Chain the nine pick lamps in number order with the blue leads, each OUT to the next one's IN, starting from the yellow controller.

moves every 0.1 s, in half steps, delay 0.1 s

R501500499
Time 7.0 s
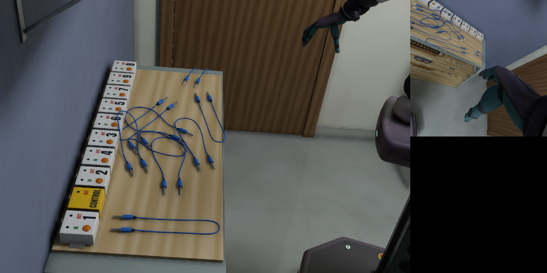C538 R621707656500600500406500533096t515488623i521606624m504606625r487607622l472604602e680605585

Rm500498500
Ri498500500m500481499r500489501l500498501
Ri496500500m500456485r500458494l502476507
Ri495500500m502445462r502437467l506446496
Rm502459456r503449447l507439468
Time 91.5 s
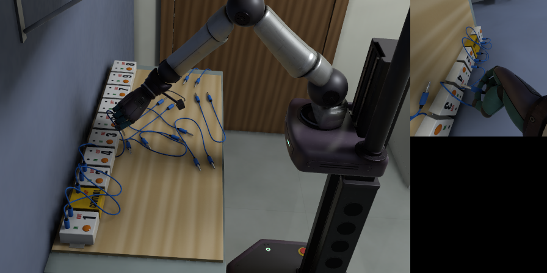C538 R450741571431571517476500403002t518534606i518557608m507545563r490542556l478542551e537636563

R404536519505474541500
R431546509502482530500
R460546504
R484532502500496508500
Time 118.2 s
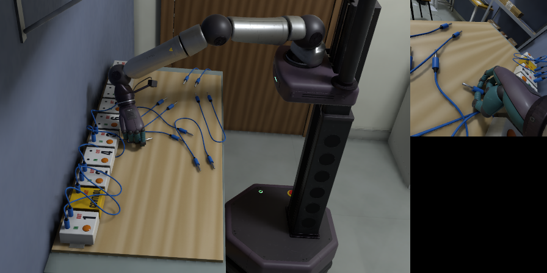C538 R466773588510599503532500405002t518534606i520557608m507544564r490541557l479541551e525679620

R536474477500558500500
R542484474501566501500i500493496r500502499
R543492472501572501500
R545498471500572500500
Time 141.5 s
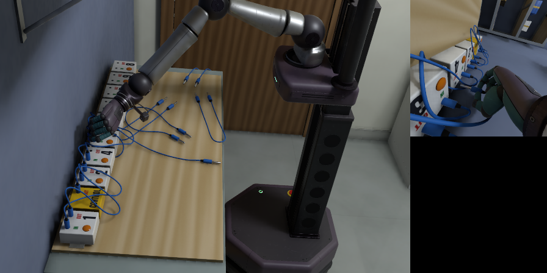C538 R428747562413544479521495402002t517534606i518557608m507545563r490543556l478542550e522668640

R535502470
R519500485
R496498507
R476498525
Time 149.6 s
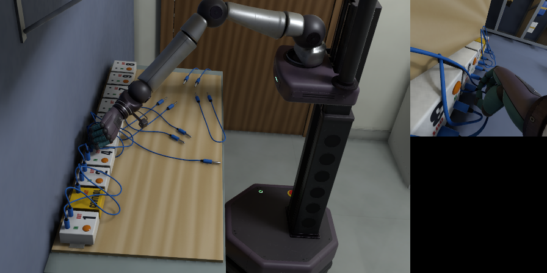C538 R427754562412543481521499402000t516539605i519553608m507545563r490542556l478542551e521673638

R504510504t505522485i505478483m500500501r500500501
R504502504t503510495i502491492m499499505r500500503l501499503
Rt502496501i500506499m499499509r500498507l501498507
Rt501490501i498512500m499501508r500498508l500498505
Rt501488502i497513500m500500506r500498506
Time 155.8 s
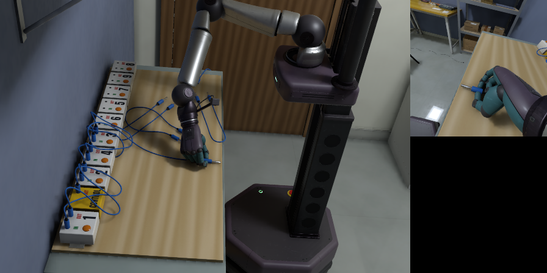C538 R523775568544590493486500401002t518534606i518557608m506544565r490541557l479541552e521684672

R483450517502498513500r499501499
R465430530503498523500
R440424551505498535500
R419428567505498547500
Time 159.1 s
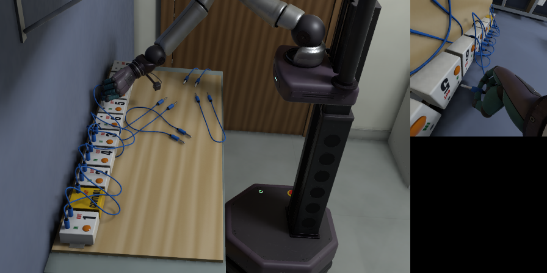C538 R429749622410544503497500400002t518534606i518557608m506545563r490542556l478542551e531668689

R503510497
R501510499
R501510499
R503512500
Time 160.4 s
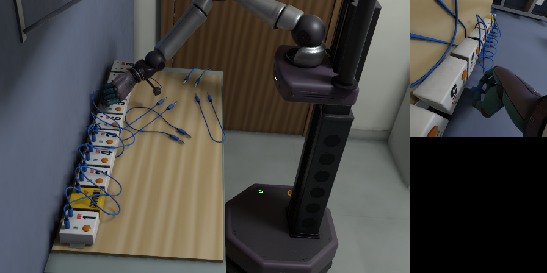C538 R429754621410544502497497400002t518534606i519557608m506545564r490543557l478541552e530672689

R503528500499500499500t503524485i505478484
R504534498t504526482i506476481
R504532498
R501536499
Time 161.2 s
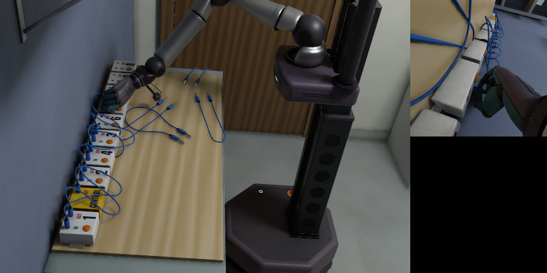C538 R429759622410544501497496400001t516535605i518557608m506545563r490543556l478542551e528677689

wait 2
R503510497t503514493i503486492
R503502497t500500499i500499500e502502504
R503500497t500498500i500502500
Rt500495501i499504500
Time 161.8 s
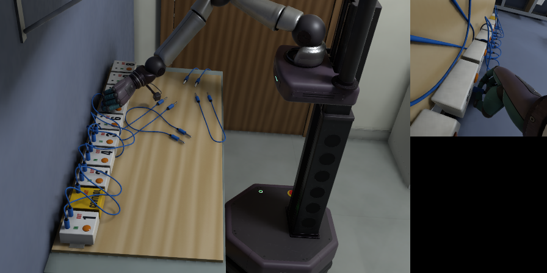C538 R429759621411545501497496400002t515534606i518558608m506545563r490543556l478542551e528677689

Rt501493502i499508500m500499503r500499502l500499501
R504496498t502493502i499507500m500500506r500499504l501498505
R514490500t502496500i500504500m500499507l501499503
R530482501500502500500t502501499m500500506r500499506l501499505
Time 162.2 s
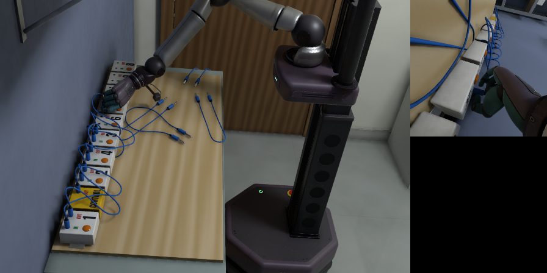C538 R429760621411545501497497400013t516527607i517565608m506544567r490542559l478540554e528677689

R557468499500504492500t501502499m500500505r500499505l501499504
R586454494500510480500r500499505
R604446489498518465500t500501500m500500502r500500502l500500502
R614446488498524451500r500500502
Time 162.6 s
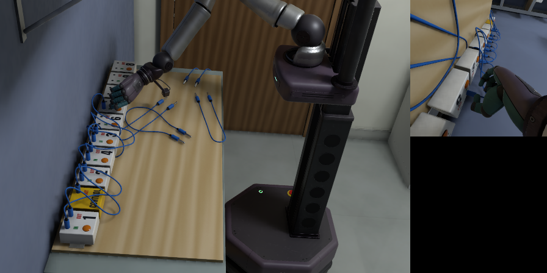C538 R439754620414550504493496400012t518528606i518566608m506544573r490540565l479539558e531668689

R611456485493528441500r500500501l500500501
R607466484489532437500
R601482481486534434500
R597492480483534434500
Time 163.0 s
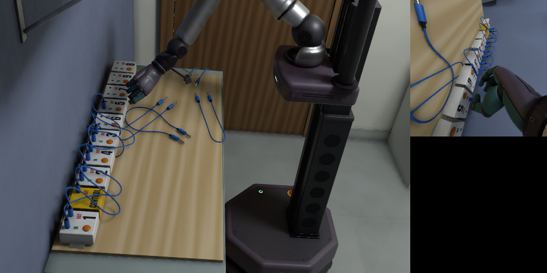C538 R458748618436576513476497403011t518529606i518566608m506544574r490540566l478539559e538644680

R596502481479534435500
R594510480477532437500
R596514481473532438500
R593518481470532441500
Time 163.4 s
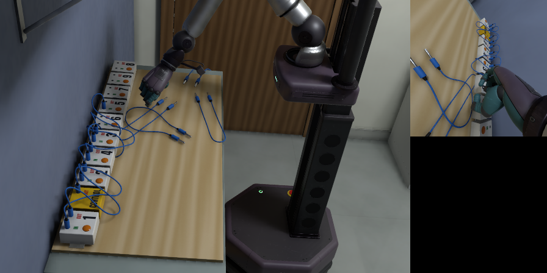C538 R475750615471595512457498410011t518529606i518566608m506544574r490540566l478539559e543635675

R593518481466534443500
R589520483466532446500
R576516487471526455500
R556512490478520468500
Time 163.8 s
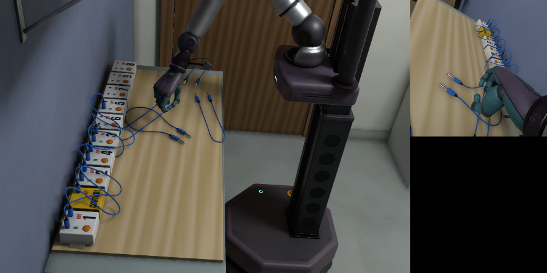C538 R492754611504600496440499420011t518529606i518566608m506544574r490540566l478539559e544637681

R535508495485512481500
hold
hold
hold
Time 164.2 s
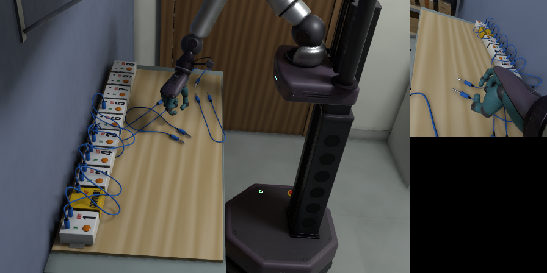C538 R498755610514598488435500424011t518529606i518566608m506544574r490540566l478539559e544641687

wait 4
R500500503
hold
hold
R501498501
hold
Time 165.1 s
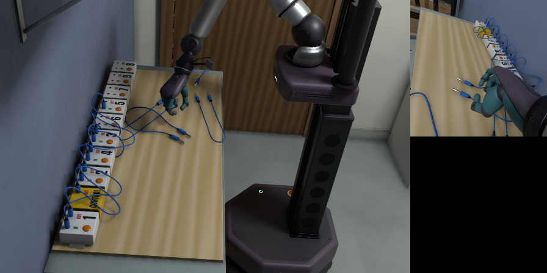C538 R497755610515598487435500424011t518529606i518566608m506544574r490540566l478539559e543641687

hold
R506510497494500494500
R510524496488500486500
R514546494480500478500
R518564495475500471500
R515576495477500475500
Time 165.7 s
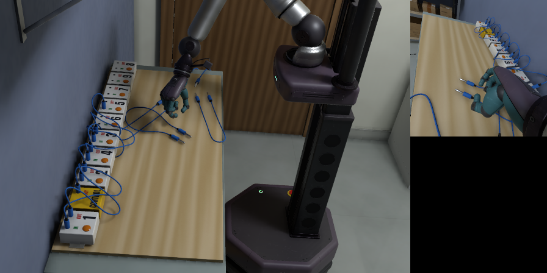C538 R498757609519597483435500424011t518529606i518566608m506544574r490540566l478539559e541647691

R513574495484500482500
R508560497
R506540500496500496500
R504522501
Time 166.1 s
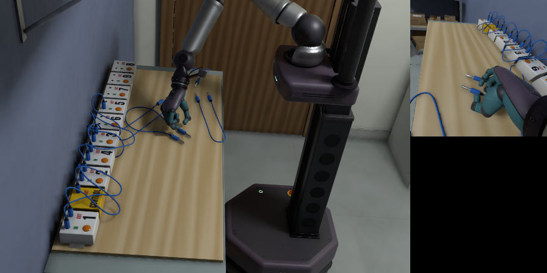C538 R501769608532591472435500424011t518529606i518566608m506544574r490540566l478539559e537665698

R504512504
R506508506
R506508506
hold
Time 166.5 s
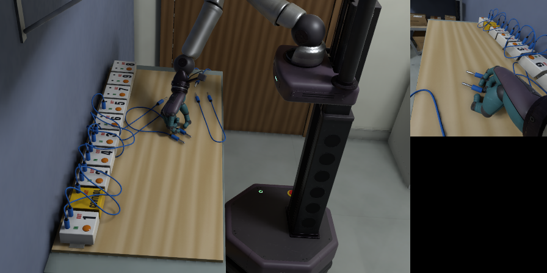C538 R502774608533590471435500424011t518529606i518566608m506544574r490540566l478539559e536668699

R503502503
hold
Ri500499500
hold
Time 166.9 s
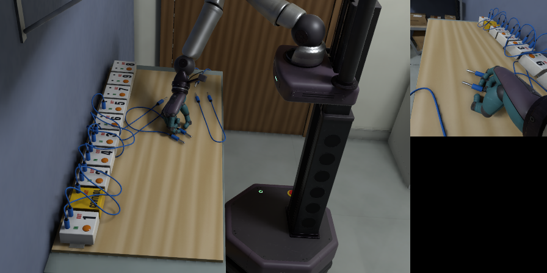C538 R502774608533590471435500424011t518529606i518566608m506544574r490540566l478539559e536669699

Ri499499499
Rt500505500
hold
hold
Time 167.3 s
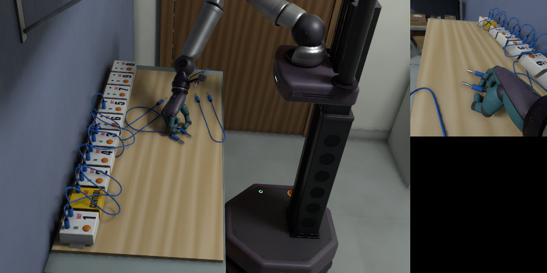C538 R502775609533590471435500424008t517531607i517565607m506544574r490540566l478539559e536669699

hold
Rt500501500
Rt500498500
Rt500499499i500497499r500500499
Rt501502498i501495498m500500497r500500497l501500497
Rt501505497i501493498
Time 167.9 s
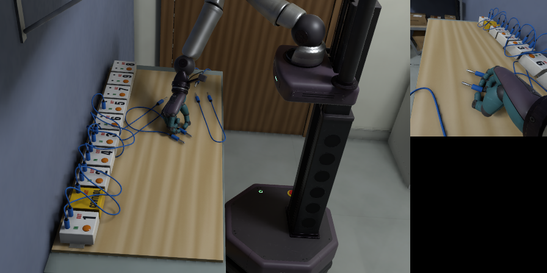C538 R502775609533590471435500424006t517533606i518565607m506544574r490540566l478539559e536669699

Rt501505497i501494498m500500497r500500497
Rt500504499m500500497r500500497l501500498
Ri501496499m500500497l501500498
Rt500505499i501495499m500500497r500500497l500500498
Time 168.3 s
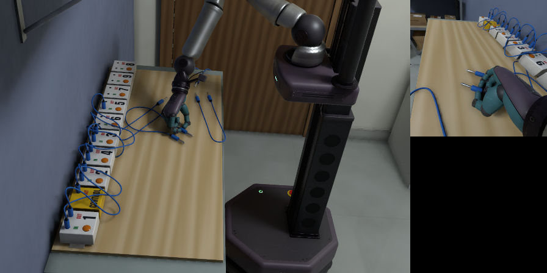C538 R502775609533590471435500424002t518535605i518561606m506544570r490540562l479539556e536669699

Rt500505498m500500497r500500497l500500498
Ri501494498m500500497l500500498
Rt500506497m500500497r500501497l500501498
hold
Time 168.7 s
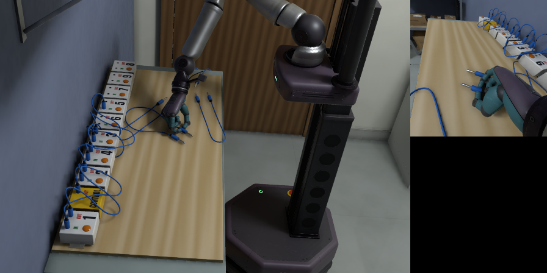C538 R502774609533590471435500424001t518536606i519560607m506544566r490540559l479539553e536669699

Rm500501498l500501499
hold
Rm500501499r499501499l500501499
R501494501
R501482501501500501500
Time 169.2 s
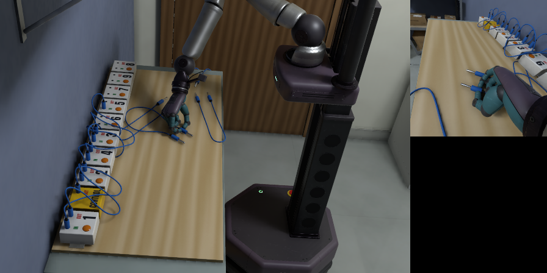C538 R502774609533590471435500424001t518536606i519560607m506545563r490541557l478541552e536669699

R492460506504494507500r500502499
R479436513512488514500
R461424521519478526500
R445424531526468536500
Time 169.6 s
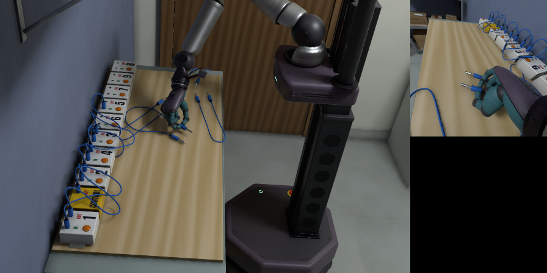C538 R500769610531592474437499422002t518536606i519560608m506545563r490543556l478541551e538663698

R434432537529462545500
R429442543528458549500
R426448545527458553500
R427454547524458556500
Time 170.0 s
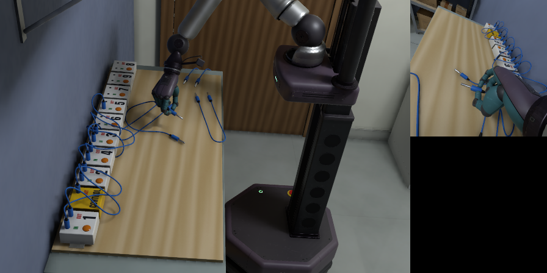C538 R491759615515599491451499413002t518536606i519560608m506545563r490543556l478541551e541650693

R427456547520458558500
R427460547515458559500
R426462548513458559500
R423464548508458561500t501505498i501493496
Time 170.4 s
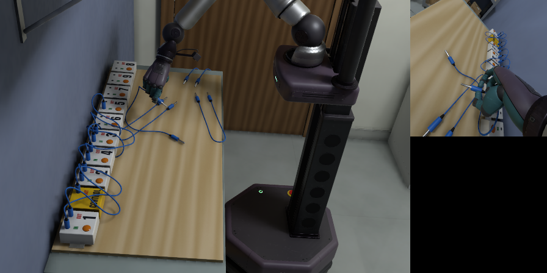C538 R475751624479598504477499403001t518536606i519560608m506545563r490543556l478541551e544648696

R422464547504458559500
R422466544500458561500
R416470541497458561500
R412472537494458561500
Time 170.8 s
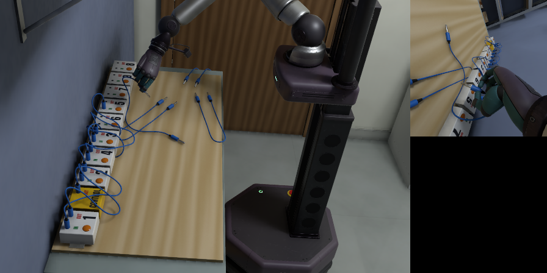C538 R463745630450587500499499400002t518536606i519560607m506545563r490543556l478541551e548661709

R402480525490460560500
R391492509487462557500
R394514495487466551500
R408538484488472541500
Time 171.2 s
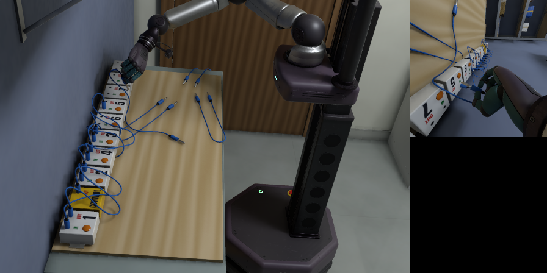C538 R446740635426565482524499403002t518535606i519559607m506545563r490543556l478541551e548689716

R435552482491480527500
R464548485495490517500
R486534492497496509500
R497518497
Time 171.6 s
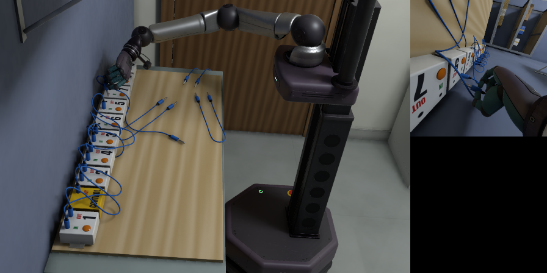C538 R430746632418545465539500408002t518535606i519559607m506545563r490543556l478541551e542710707

hold
hold
hold
hold
Rt500507496
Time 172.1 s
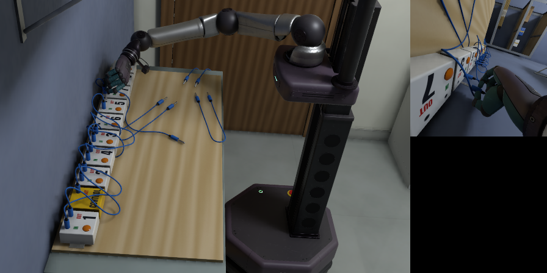C538 R430749632417544465539500408002t518535606i519559607m506545563r490543556l478541551e542712706

R503496500
hold
hold
hold
R501500499499500504500
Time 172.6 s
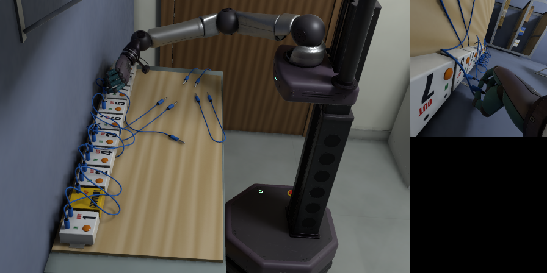C538 R430748632417544465539500408002t518536606i519560607m506545563r490543556l478541551e542712706

R501502499497500509500
R503504497496500513500
R503504497495500514500
R503506497
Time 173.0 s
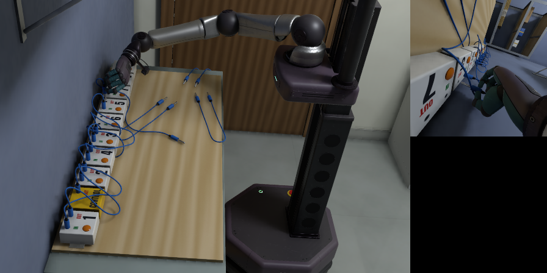C538 R430749631416540464539500408002t518536606i519560607m506545563r490543556l478541551e542714706

R501508499
R500510500
R501512499
R501510499
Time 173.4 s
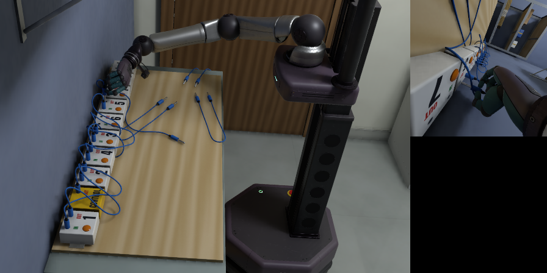C538 R429750631414536463539500408002t518536606i519560607m506545563r490543556l478541551e543718706

R503506500
hold
hold
R503504500
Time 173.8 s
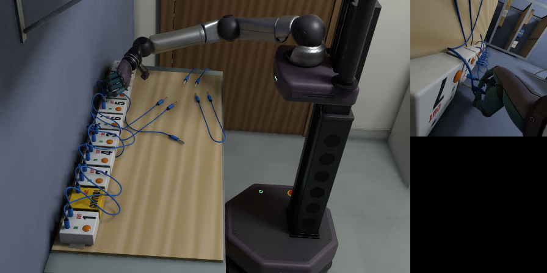C538 R429751631414536463539500408002t517535606i519560607m506545563r490543556l478541551e543719705

R501506499
hold
R501504499
hold
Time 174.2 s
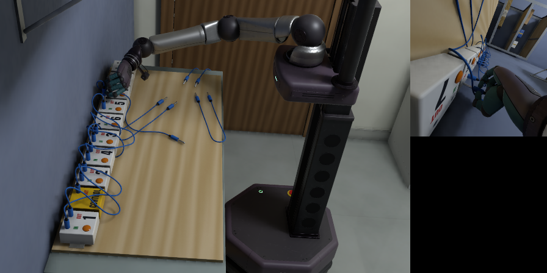C538 R429752631414536463539500408002t517535606i519560607m506545563r490543556l478541551e543719705

hold
hold
hold
hold
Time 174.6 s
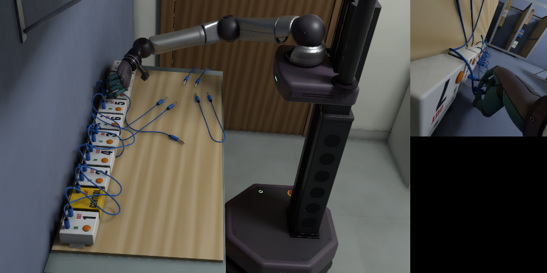C538 R429752631414536463539500408002t517535606i519560607m506545563r490543556l478541551e543719705

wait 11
R504502501501500496500t502513493i502488494m500500501r500499501l500500501
R506504503504500493500t504521486i504481488
R504512501t504525482i505478484
R503520500t504526482i505477484l501500500
